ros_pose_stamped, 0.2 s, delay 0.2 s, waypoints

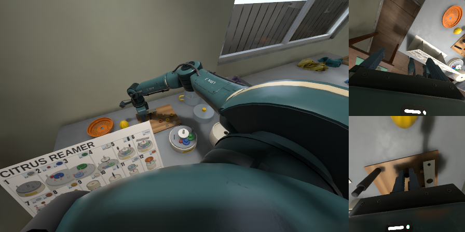R 569 -225 833, 0 1 -100, 96 -29 0, 13. L 505 314 1252, 0 0 -100, 0 -100 0, 110. Base. Head -42 48. Camera 88 -53 1383, 50 -45 -74, -67 -74 0
right_pose: {position: {x: 0.5686, y: -0.2252, z: 0.8330}, orientation: {x: -0.802, y: -0.597, z: -0.005, w: 0.004}}
right_gripper: {position: 0.0130}
left_pose: {position: {x: 0.5051, y: 0.3136, z: 1.2521}, orientation: {x: 1.000, y: 0.001, z: 0.000, w: 0.000}}
left_gripper: {position: 0.1100}
base: {forward: 0.0000, left: 0.0000, turn_left: 0.000}
head: {pan: -0.734, tilt: 0.838}

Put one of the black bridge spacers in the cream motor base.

right_pose: {position: {x: 0.5669, y: -0.2256, z: 0.8561}, orientation: {x: -0.802, y: -0.597, z: -0.004, w: 0.008}}
right_gripper: {position: 0.0001}
base: {forward: -0.0005, left: 0.0001, turn_left: 0.000}
